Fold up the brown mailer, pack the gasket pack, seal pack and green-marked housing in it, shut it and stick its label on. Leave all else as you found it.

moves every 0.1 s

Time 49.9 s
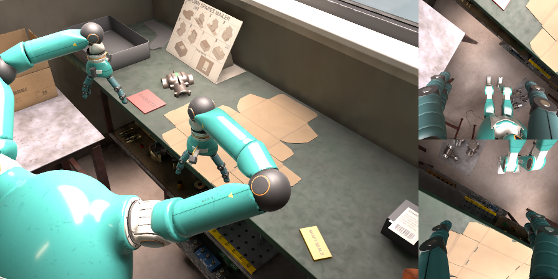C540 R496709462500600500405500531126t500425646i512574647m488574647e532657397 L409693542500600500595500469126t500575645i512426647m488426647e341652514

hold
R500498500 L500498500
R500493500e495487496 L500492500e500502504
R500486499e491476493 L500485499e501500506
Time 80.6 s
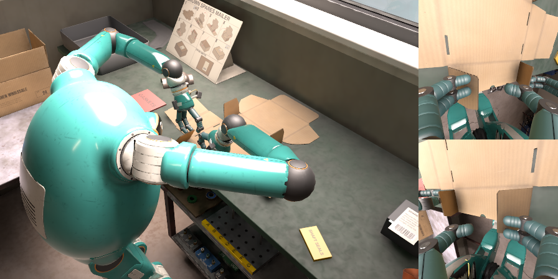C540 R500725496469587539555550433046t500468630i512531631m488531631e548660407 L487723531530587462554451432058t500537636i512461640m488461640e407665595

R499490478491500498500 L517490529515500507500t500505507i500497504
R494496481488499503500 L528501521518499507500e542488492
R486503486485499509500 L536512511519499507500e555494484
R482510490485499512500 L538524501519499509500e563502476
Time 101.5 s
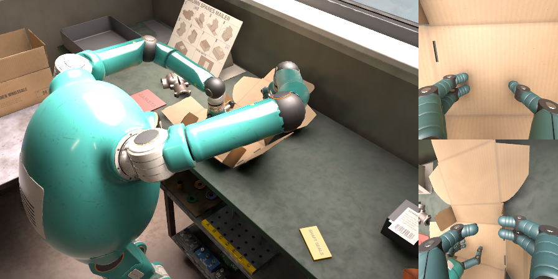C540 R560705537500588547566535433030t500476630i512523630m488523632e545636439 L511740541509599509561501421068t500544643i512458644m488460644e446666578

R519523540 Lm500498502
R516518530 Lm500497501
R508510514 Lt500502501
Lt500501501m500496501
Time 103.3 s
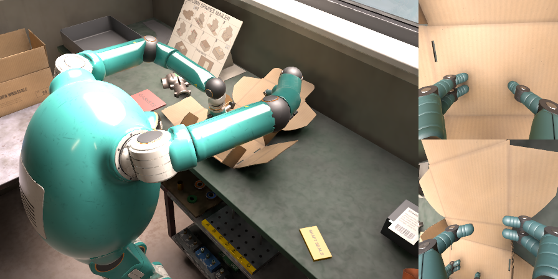C540 R566718552498588547570535438043t500469630i512530630m488529631e541652457 L511740540508599509561502421067t500543642i512458644m488458644e446666578

R497520498 Lm500494502
R493512494500500499500
R490501490501500497500
R487493488504500495500 Lt500500501
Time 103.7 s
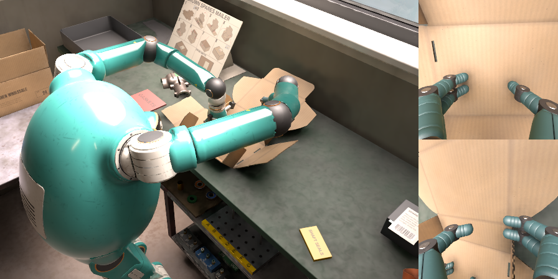C540 R563724550500587549572534439046t500468630i512531630m488531631e542652453 L511740540508599509561502421067t500543642i512458644m488458644e446666578

R485490486505500495500e507474476 Lt500499501
R484491485504500495500
R484494485504500495500 Lm500494502
R484497484504500496500
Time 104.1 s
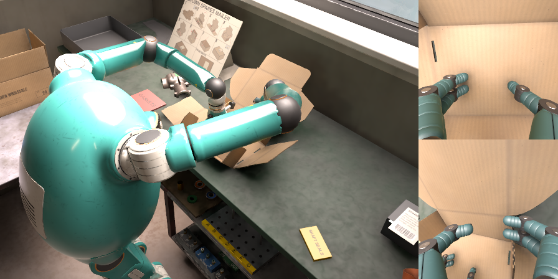C540 R557720545506584554574532442046t500468630i512531630m488531631e544641444 L511740540508599509561502421067t500542642i512458644m488458644e446666578

R483500484504500496500
R483503484504500495500
R482506484504500495500
R483508484504501496500
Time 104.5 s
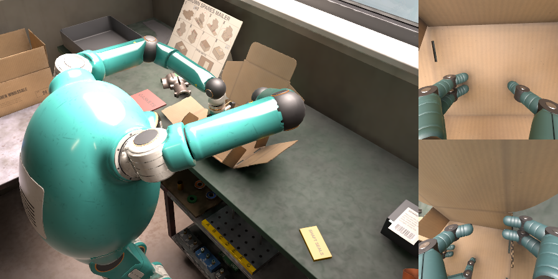C540 R548718537513579560578530445045t500468630i512531630m488529629e545635438 L511740540508599509561502421067t500542642i512458644m488458644e446666577

R484511485504501497500m500503502
R487512487504500498500
R493512493502500499500m500505503
R500512499
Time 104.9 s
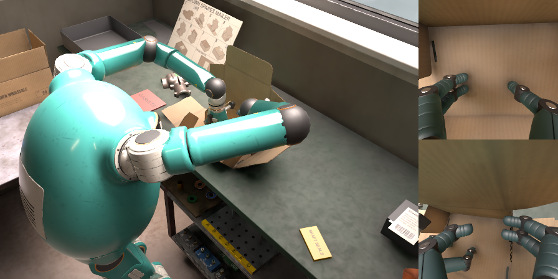C540 R542721532516575564579529446044t500468630i512531630m488528629e547640431 L511740540508599509561502421067t500542642i512458644m488458644e446666578

Rm500507504 Lm500494502
hold
Rm500510505
hold
Rm500512506 L495513501t500497499i500504495m500501496
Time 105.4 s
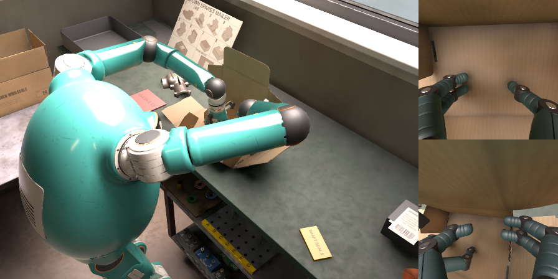C540 R541721531516576563579529445044t500468630i512531630m488527628e547640432 L511740540509599509561502421067t500542642i512458644m488458644e446666577

Rm500512506 L497505502500498502500t500493493i500511486m500510487
Rm500513507 L497493503500495502500t500490487m500511487
Rm500514507 L496476504498495499500t500483493i500505501m500507501
Rm500515507 L493463503494497496500t500481493i500510501m500511501
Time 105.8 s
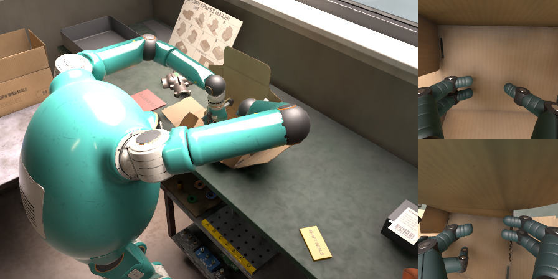C540 R541721532517576563579528445045t500468630i512531630m488528629e547640432 L509735541508599508566501425046t500532633i512468633m488468634e445664579

L486459502491499495500t500479491i500516497m500516497
R504511501501500501500m500514506 L481458501488501493500t500511501i500499494m500498493
Rm500514505 L475464498485502491500t500514500i500493496m500493495
Rm500514505 L470473494484502489500t500508502i500497499m500497498e447493523
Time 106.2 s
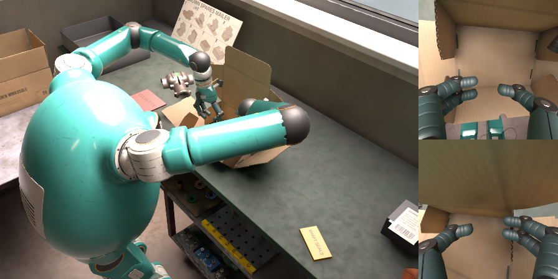C540 R541720532517575564579528445045t500468630i512531630m488530630e547640431 L501717541519598492564481426037t500528631i512473631m488473631e429657589

Rm500515505 L466483490483502488500t500504499i500496500m500496500e442498520
L467492490484501488500i500497500
R505511501 L476503498489501492500
L487511506495501497500
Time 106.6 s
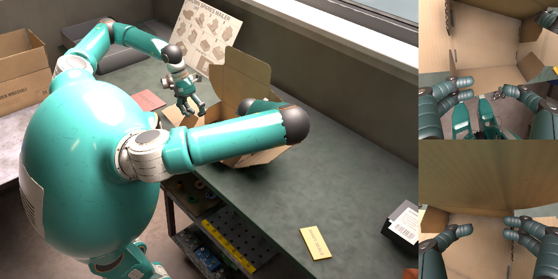C540 R541720532517575563579528445046t500468630i512531630m488531631e547640431 L488712537534590472558456431044t500531630i512470631m488470631e406658595

L498513509
L505509509499500500500
R505510501 L511506512496500499500
R505508501m500515505 L516504516494500497500
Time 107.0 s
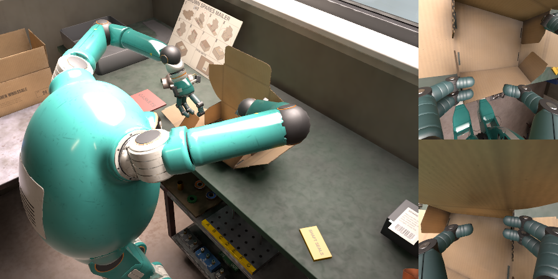C540 R541720532517575564579528445046t500468630i512531630m488531631e547640432 L489715541536588469556453432044t500532630i512471629m488469631e403659596

R506507501 L518504518493500495500i500497502
R506506501 L518504517493501494500
R505505500 L518506517494501494500m500499500
R505504500m500512504 L518508517494500495500
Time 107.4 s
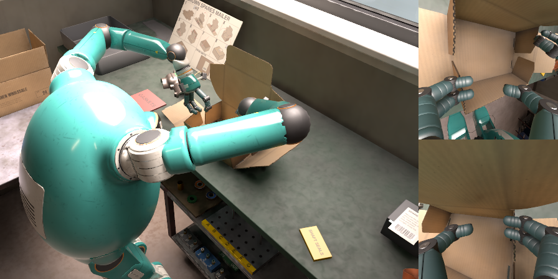C540 R541719532517575564579529446047t500468630i512531630m488534632e547639431 L496716548542582461552443436045t500532630i512469631m488470630e401663596

L517511516494500495500
Rm500509502 L515513514495500496500m500497501
L512513511496500498500
Rm500507501 L509512506
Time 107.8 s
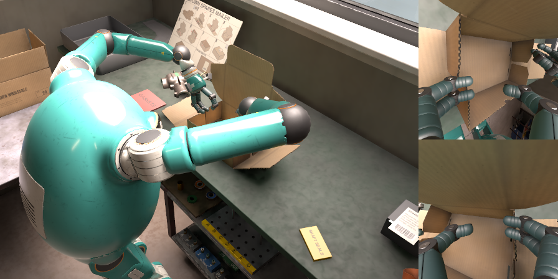C540 R541719532516575564579529446048t500468630i512531630m488534633e547639431 L502719553546577455549436440045t500532630i512469631m488471629e402669595

L506511502499500501500m500496502
Rm500506500 L503511501i500498501
Rm500505500 Li500495502m500495503
Rm500504500 L501509501i500493502m500494503
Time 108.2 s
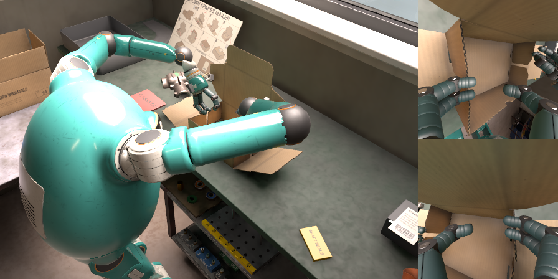C540 R541719532516575564579529446047t500468630i512531630m488534632e547639431 L504720554546576455549436441041t500532630i512474629m488472629e404670595

Rm500504501 Li500492503m500492503
Rm500503501 Li500491503
Li500490504m500491504
R504500495m500502501e500496495 Li500489504m500490504
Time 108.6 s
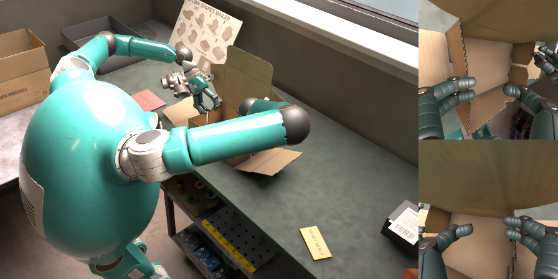C540 R542719532516575564579529446047t500468630i512531630m488534631e547639431 L504720554546577455549436441041t500532630i512474629m488472629e404670595

R504490487e499488486 L501510501i500488504m500489504
R508483478499500503500m500501501e497480476 L500511501i500487504
R515482470497499507500m500498499e493471470 L500512501i500486504m500488503
R519485467496498510500m500496499e492474469 Li500485505m500488504
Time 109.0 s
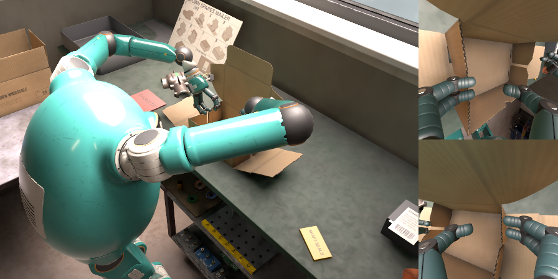C540 R544714522512577563578532446048t500468630i512531630m488535632e545631422 L504720554546577455549436441042t500532630i512473629m488472630e404670595

R520488470497498510500e495489467
R519491472496498510500m500498499e499507465 Li500484505m500488504
R520489469496497511500e499514463
R523489464496497513500 Li500483505m500487504
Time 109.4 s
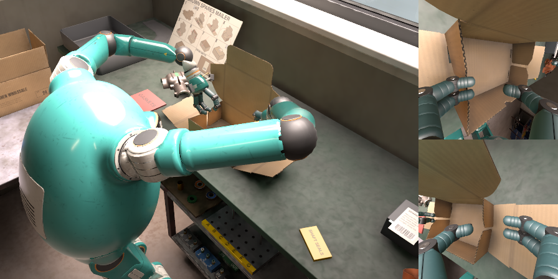C540 R553708508499581559573541446046t500468630i512531630m488531631e544631406 L504720554546577455549436441043t500532630i512472629m488471630e404669595

R523495462497496515500 Li500483505
R522500465501495517500 Li500482505m500487504
R517510471504494518500 Li500482505m500487504
R512516478507494517500 Li500481505
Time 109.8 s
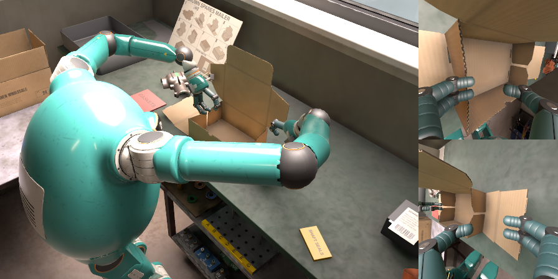C540 R561708492476578558565557450046t500468630i512531630m488531630e543639395 L504720554546577455549436441044t500532630i512472630m488470630e404669595

R503519493508495514500 Li500481505
R492520509509497511500 Li500480505m500487504
R485519519508498508500
R484517521506498506500 Li500480505m500487503
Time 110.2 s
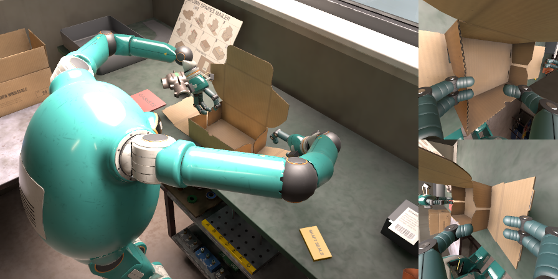C540 R558716493461565565556573461046t500468630i512531630m488531630e545650397 L504720554546577456549436441045t500532630i512471630m488469631e404669595

R484505521507497506500
R484491519510497507500e502509506 Li500480505
R483481519513497508500 Li500479505
R481478520515496509500
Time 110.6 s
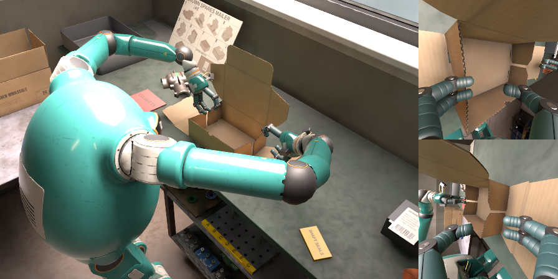C540 R550713501452550572550583475046t500468630i512531630m488531630e546655399 L504720554546577456549436441046t500532630i512470631m488468631e404669595

R478481523514496507500
R477484526512497505500 Lm500489503
R475490529508498503500 Li500479504
R475496529505499501500
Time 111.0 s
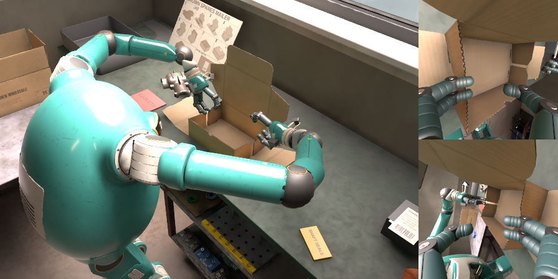C540 R539706512445533577544590493046t500468630i512531630m488531630e547660402 L504720554546577456549437441046t500532630i512470631m488468631e404669595

R482503523e503505513 Lm500490503
R491510515e502505511
R498510508 Li500479504
hold
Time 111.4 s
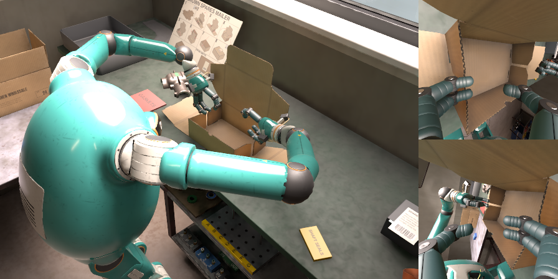C540 R534708519445532577544590495046t500468630i512531630m488531630e548663407 L504720554546577456549437440046t500532630i512470631m488468631e404669595

Li500479504m500491503
hold
R502501501
R513502490496501497500 Lm500492503
R528504473490503494500
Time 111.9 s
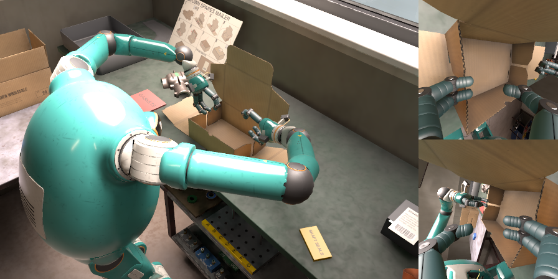C540 R536708517446534577546589493046t500468630i512531630m488531630e547662406 L504720554546577456549437441046t500532630i512470630m488468631e404669595

R536504463487505491500
R538505462486505491500e494470480 Li500478505m500492503
R538506462485505491500
R538506463485505491500 Lm500493503
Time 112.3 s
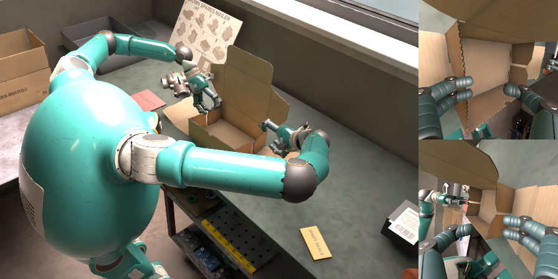C540 R551710500457555571555579472046t500468630i512531630m488531630e545650397 L504720554546577456549437440046t500532630i512469631m488468631e404669595

R535512466486504492500
R532517471487503494500
R524523479488503496500 Lm500493502
R516527488490502497500
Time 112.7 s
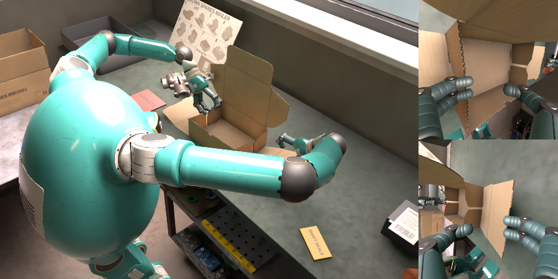C540 R564717486467572561560566455046t500468630i512531630m488531630e544647394 L504720554546577456549437440046t500532630i512470631m488468631e404669595

R504528501493501499500
R493527513e505506514 Lm500493502
R485521521500500502500
R481514523501499503500
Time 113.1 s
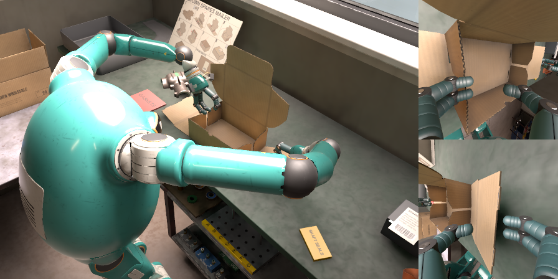C540 R563727488468575557560563451046t500468630i512531630m488531630e546650400 L504720554546577456549437440046t500532630i512470631m488469631e404669595

R487508517501500502500
R495504508 Lm500494502
hold
R501501501
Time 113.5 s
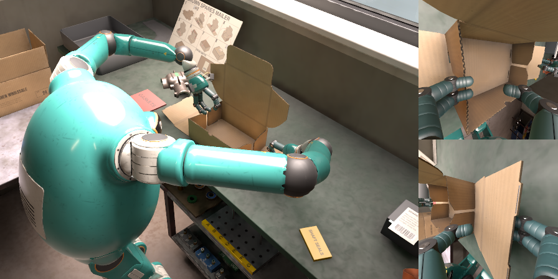C540 R558729493466574558559565452046t500468630i512531630m488531630e547651402 L504720554546577456549437440046t500532630i512469631m488469631e404669595

hold
R499499504503499502500 Li500477505
R495495508507498504500 Lm500494501
R493488510510497506500
